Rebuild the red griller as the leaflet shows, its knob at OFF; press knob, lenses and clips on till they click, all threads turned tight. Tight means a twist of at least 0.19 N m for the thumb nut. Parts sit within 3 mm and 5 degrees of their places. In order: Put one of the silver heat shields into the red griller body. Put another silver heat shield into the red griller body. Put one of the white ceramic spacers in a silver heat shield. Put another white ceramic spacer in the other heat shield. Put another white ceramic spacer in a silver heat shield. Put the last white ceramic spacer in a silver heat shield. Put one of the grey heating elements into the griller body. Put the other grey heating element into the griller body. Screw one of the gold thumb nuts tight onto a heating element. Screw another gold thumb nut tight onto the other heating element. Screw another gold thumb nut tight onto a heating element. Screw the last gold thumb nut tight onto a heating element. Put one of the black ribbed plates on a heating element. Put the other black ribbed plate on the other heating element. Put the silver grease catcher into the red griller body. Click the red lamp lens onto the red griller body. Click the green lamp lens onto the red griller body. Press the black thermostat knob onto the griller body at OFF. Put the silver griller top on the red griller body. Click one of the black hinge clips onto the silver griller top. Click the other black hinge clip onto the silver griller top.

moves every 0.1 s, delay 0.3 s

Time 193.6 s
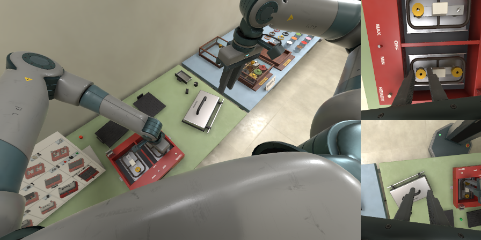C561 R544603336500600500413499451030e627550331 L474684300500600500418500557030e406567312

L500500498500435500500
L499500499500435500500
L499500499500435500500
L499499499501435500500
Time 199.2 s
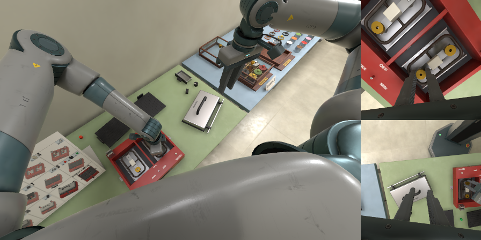C561 R544603336500600500413500451030e627550331 L473684300500600500491500600023e417556317

hold
L501498498500499500510
L501498498500499500507
hold
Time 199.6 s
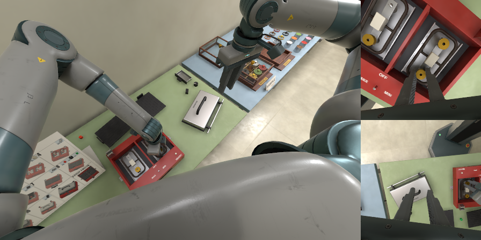C561 R544603335500600500413499451030e627550331 L473684300500600500506500600023e422552318

hold
hold
L499500499501484500500e485510497
L499500499501461500500e467529490
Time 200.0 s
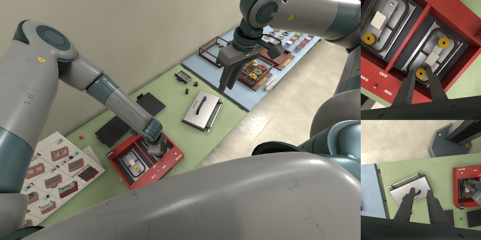C561 R544603336499600500413499451030e627550331 L473684300500600500505500600030e422552318

L499499499500443500500
L498499499500436499500
L499500499500435499500
L500500499500435500500
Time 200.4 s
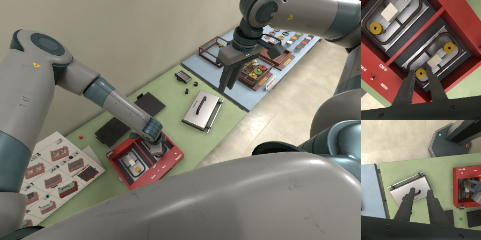C561 R544603335499600500413499451030e627550331 L473684300500600501486499599030e417556317

L500500499500435500500
L499499499500434500500
L499499499501434500500
L499499499501435500500
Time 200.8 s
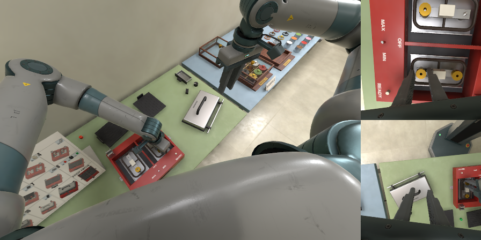C561 R544603336500600500413499451030e627550331 L474684300500600500413500549030e404569311

L499500499500435500500
L499500499500435500500
L500500499500434500500
L499500498500434500500
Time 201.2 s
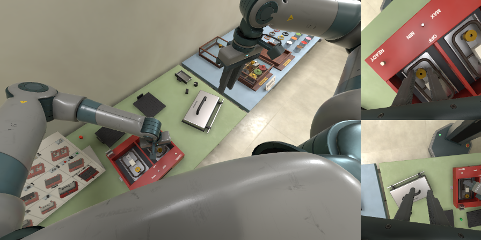C561 R544603336499600500413499451030e627550331 L474684300500600500405500468030e396582304

L499500498500435500500
L499500499501435500500
L500500499501435500500
L499500499500434500500
